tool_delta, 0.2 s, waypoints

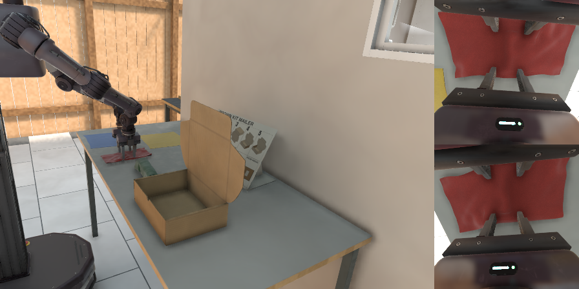R -427 641 1503, -6 99 11, 86 0 50, 46. L -471 642 1582, 6 99 -12, -87 0 -50, 46. Base. Camera 1461, 2 34 94, 100 -6 0

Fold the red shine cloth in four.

R499499500500500500500 L501499500500500500500 B500500500
